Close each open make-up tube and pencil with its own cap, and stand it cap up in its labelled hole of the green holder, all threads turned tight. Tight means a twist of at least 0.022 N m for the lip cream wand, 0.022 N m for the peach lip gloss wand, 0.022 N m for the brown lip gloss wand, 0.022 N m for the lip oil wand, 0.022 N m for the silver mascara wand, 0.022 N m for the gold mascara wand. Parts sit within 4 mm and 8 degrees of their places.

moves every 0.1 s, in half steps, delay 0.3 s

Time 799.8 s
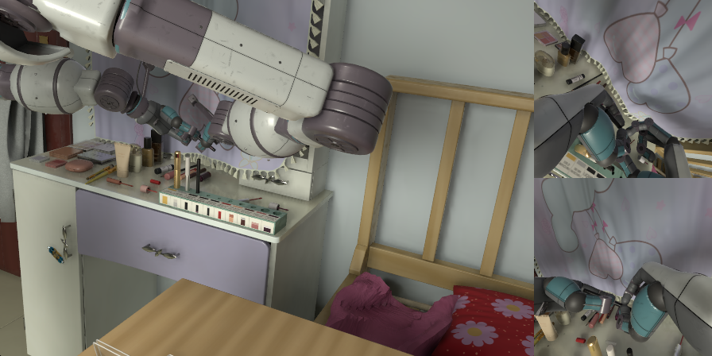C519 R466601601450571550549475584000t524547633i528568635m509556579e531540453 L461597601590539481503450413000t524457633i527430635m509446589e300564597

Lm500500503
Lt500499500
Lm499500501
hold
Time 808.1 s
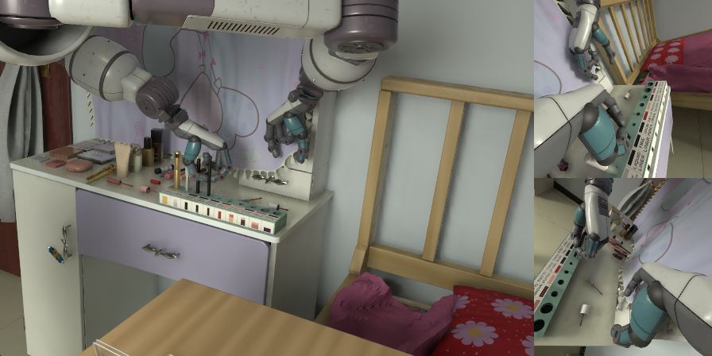C519 R520601593519598502431512572043t521514650i521602651m509554593e535505471 L470621581510598486404506472000t525455633i529432635m509444578e336530615

L500504500
hold
hold
hold
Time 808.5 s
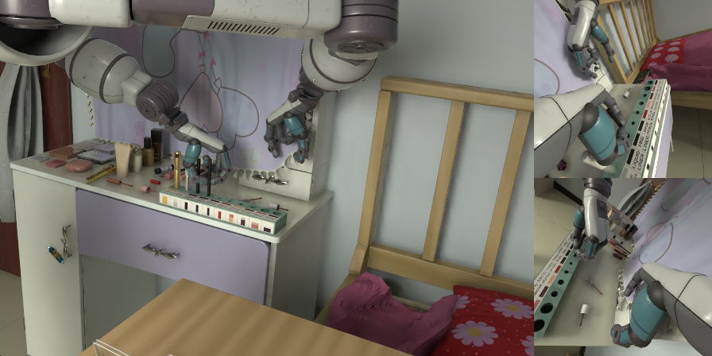C519 R520601593519598502431512572043t521514650i521602651m509554593e535505471 L470623581510598486404506472000t525455633i529432635m509444578e336531615

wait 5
Lt503494498i500506497
Lt501498499i500502499
Lt500501500i500499500
hold
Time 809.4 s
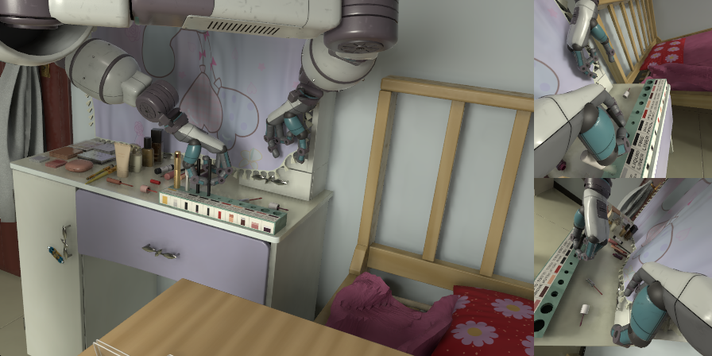C519 R520601593519598502431512572043t521514650i521602651m509554593e535505471 L470623581510598486404506472000t525455633i529432635m509444578e336532615

Lt500501500i500499500
Lt500501500i500499500
Lt500503500i500497500
Lt500507500i499491499m500501504
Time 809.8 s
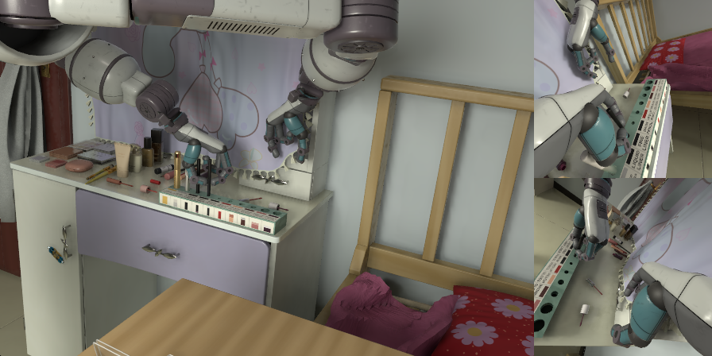C519 R520601593519598502431512572043t521514650i521602651m509554593e535505471 L470623581510598486404506472000t525457633i529431635m509444578e336531615

Lt500506500m500501507
Lt499503500i498495500m500500507
Lt500499500m500500507
Lt500498500m500500507
Lm500501506
